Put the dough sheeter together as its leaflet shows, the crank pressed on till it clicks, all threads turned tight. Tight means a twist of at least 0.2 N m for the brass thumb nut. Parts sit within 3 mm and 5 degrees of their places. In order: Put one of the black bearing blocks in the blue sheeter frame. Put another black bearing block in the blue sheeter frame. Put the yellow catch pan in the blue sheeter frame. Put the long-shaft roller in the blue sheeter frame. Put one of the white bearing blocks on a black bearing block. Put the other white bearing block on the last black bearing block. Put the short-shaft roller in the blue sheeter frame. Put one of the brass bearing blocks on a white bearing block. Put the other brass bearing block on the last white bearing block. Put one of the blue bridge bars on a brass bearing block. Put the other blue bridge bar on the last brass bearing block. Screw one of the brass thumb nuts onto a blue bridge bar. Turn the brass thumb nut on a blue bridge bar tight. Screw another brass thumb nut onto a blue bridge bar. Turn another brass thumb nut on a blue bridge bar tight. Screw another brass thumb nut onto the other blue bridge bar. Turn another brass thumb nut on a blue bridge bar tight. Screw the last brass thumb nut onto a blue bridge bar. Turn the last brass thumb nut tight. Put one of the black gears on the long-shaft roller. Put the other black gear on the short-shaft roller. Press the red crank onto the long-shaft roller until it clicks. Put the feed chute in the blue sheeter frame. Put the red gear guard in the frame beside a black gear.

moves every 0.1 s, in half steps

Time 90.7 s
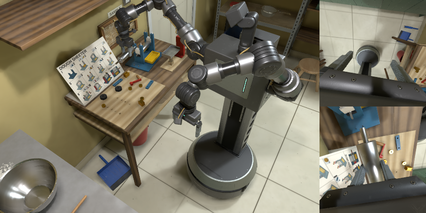C547 R433745603500600499586500449043e491658612 L518721420500600500425500566110e586637431

R547482624503496501500
R549486623
R547490624500498500500
R547492624500496500500
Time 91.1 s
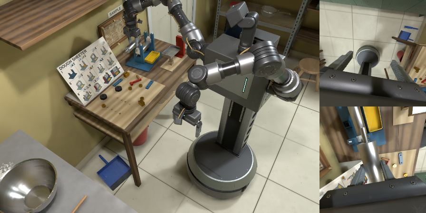C547 R442744629500600499587500451043e502656618 L518721420500600500425500566110e586637431

R547492627
R547492624503498501500
R546492618503498501500
R543492610503496501500
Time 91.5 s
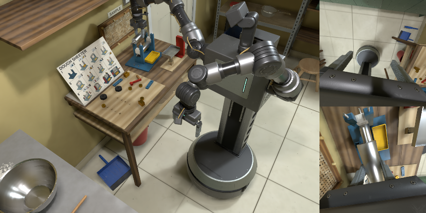C547 R452744655500600499588500453043e506657622 L518721420500600500425500566110e586637431

R534492587
R523494559
R511494529
R504492507500500500500
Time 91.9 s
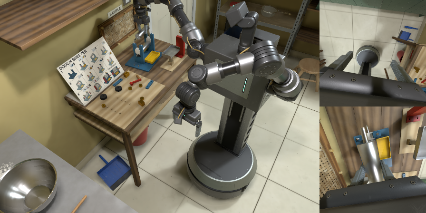C547 R456744666500600500589500454043e505660623 L517721420500600500425500566110e586637431

hold
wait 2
R502494499
hold
R503494498
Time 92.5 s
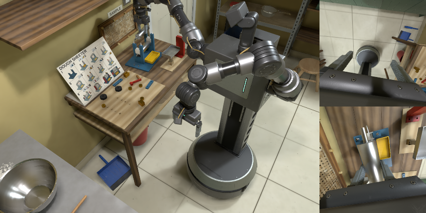C547 R456744666500600500589500454043e505660623 L518721420500600500425500566110e586637431

hold
hold
hold
R501512494
R502528492
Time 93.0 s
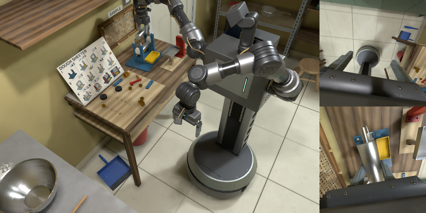C547 R456745666500600500589500454043e505661623 L518721420500600500425500566110e586637431

R503530493
R502520499
R502516499
R502518496
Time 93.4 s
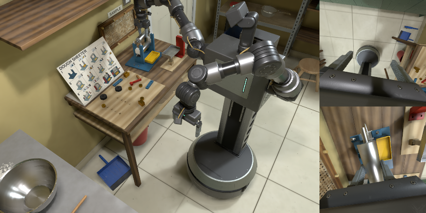C547 R456752665500600500589500454043e506664626 L518721420500600500425500566110e586637431

R502532496
R502544499
R502546499
R502538499
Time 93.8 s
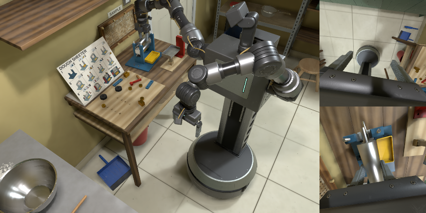C547 R456761665500600500589500454043e506669628 L518721420500600500425500566110e586637431

R502524499
R501514497
R503504498
hold
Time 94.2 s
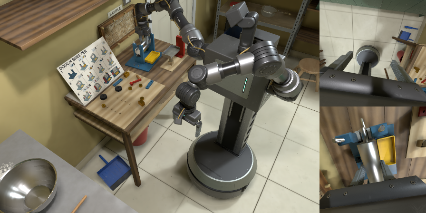C547 R456766665500600500589500454043e506672630 L518721420500600500425500566110e586637431

hold
hold
R501498497500500500512
hold
hold
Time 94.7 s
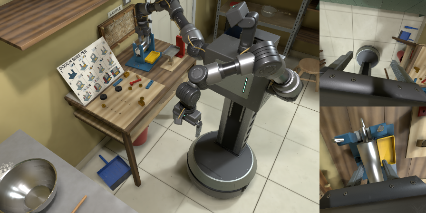C547 R456766665500600500589500454055e506672630 L518721419500600500425500566110e586637431

hold
R500486500
R500460500
R502426499
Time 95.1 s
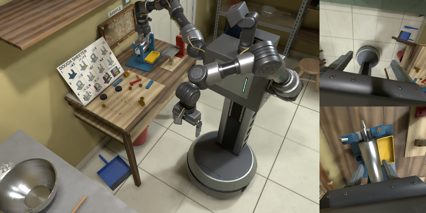C547 R456760665500600500589500454055e506670629 L518721420500600500425500566110e586637431

R501396494
R495404470500492500500
R484448425500480500500
R474492391500472500486
